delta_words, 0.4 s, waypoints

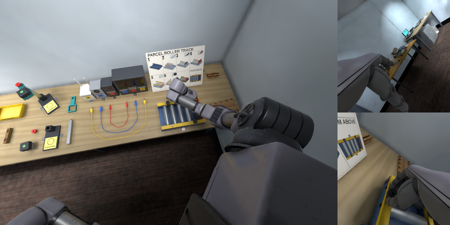R 153 846 455, 0 100 0, 100 0 4, 24, tips 16 26 124, 22 64 126, 5 65 126, -12 43 56, -28 40 51. L -486 627 -348, 4 89 -45, 36 41 84, 96, tips 15 12 123, 26 -105 124, 5 -106 125, -16 -106 122, -40 -102 103. Base. Head -60 68. Camera 924, 0 93 38, 100 0 0

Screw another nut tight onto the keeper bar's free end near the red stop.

R left 1 ccw 30 open 7t500496500i500505500m500506500r500500500l500499501 L right 0t500500500
